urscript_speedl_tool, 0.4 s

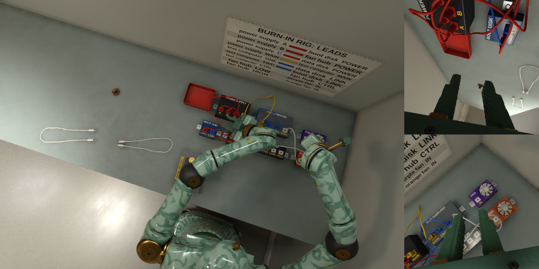R 421 916 145, 43 82 38, 66 0 -75, 20. L 116 1070 254, -55 70 45, -50 16 -85, 31. Base. Camera 1272, 1 98 19, 100 -1 0

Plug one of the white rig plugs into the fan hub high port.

speedl(in_tool([0.000, 0.000, 0.000, 0.00, 0.00, 0.00]), a=5) # right
rq_move(208) # right
speedl(in_tool([-0.068, -0.014, 0.022, 0.05, -0.33, 0.48]), a=5) # left
rq_move(184) # left
set_base([0.000, 0.000, 0.000])
